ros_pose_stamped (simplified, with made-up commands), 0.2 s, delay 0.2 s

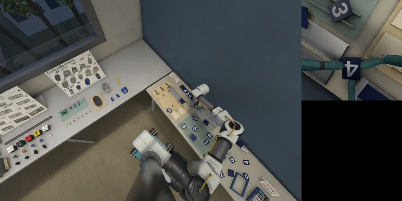R 596 -26 4, -3 -21 -98, 16 97 -21, 36, tips 0 -24 167, 21 12 167, -21 12 166. Base. Camera 22 35 1144, 26 25 -93, 69 -72 0
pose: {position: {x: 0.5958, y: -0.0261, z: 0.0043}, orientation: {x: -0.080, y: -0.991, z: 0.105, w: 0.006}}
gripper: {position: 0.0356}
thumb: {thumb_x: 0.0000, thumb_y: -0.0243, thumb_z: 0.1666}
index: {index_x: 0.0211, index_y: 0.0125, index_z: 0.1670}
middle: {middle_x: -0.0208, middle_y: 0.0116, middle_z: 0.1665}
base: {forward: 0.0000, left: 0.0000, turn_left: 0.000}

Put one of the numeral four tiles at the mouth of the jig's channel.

pose: {position: {x: 0.5457, y: 0.0370, z: -0.0055}, orientation: {x: -0.322, y: -0.946, z: 0.038, w: -0.014}}
gripper: {position: 0.0206}
thumb: {thumb_x: 0.0000, thumb_y: -0.0220, thumb_z: 0.1655}
index: {index_x: 0.0181, index_y: 0.0097, index_z: 0.1658}
middle: {middle_x: -0.0183, middle_y: 0.0105, middle_z: 0.1655}
base: {forward: 0.0000, left: 0.0002, turn_left: 0.000}
